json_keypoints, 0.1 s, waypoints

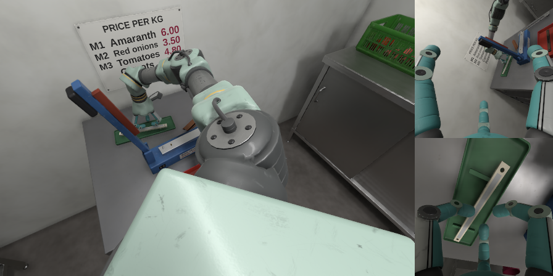R 486 -571 53, 0 0 -100, -55 84 0, 32, tips 0 -24 133, 21 12 132, -21 12 133. L 459 45 444, -9 -99 -7, -91 11 -41, 142, tips 0 82 147, 71 -41 147, -71 -41 147. Base. Head -73 51. Camera 49 -74 694, 19 -60 -77, -95 -30 0
{"right": {"points": [485.3, -571.1, 173.0, 500.0, -592.6, 53.0, 471.5, -549.2, 53.0], "thumb": [0.0, -24.1, 132.6], "index": [20.7, 11.8, 132.5], "middle": [-20.8, 12.0, 132.5]}, "left": {"points": [469.9, 164.3, 452.1, 385.4, 54.3, 410.6, 532.2, 35.9, 476.7], "thumb": [0.0, 82.0, 146.6], "index": [71.1, -41.1, 146.5], "middle": [-71.1, -41.0, 146.5]}, "base": [0.0, 0.0, 0.000], "head": [-1.267, 0.884]}

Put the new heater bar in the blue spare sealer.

{"right": {"points": [485.2, -572.7, 155.1, 500.1, -593.9, 35.1, 472.0, -550.8, 35.0], "thumb": [0.0, -23.6, 132.6], "index": [20.2, 12.3, 132.3], "middle": [-20.9, 12.1, 132.4]}, "left": {"points": [469.5, 164.3, 452.5, 385.0, 54.3, 410.9, 531.8, 36.0, 477.2]}, "base": [-0.1, -0.2, 0.000], "head": [-1.258, 0.882]}
